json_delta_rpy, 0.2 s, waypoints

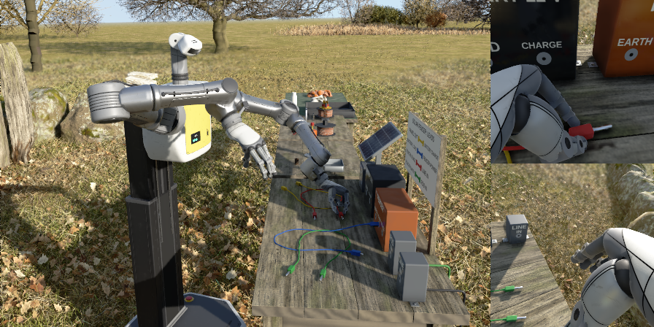R 502 -342 375, 14 21 -97, 84 -54 0, 104, tips 9 -10 133, 25 112 135, 7 113 135, -11 113 131. L 656 239 18, 24 -52 -82, -91 -41 0, 5, tips 16 -34 134, 17 -63 136, 7 -47 80, -11 -43 72. Base. Camera 974 -1635 812, -36 89 -29, 93 37 -2

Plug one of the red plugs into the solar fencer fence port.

{"right": {"position": {"x": 0.0, "y": 0.2, "z": 0.0}}, "left": {"position": {"x": 0.0, "y": -0.1, "z": -0.2}, "grip": 0.00, "thumb": {"thumb_x": 3.5, "thumb_y": -31.2, "thumb_z": -13.1}, "index": {"index_x": 6.0, "index_y": 30.2, "index_z": -15.6}, "middle": {"middle_x": 0.0, "middle_y": 0.0, "middle_z": -4.0}, "ring": {"ring_x": 0.0, "ring_y": 0.0, "ring_z": -2.5}}, "base": {"forward": 0.1, "left": 0.0, "turn_left": 0.0}}
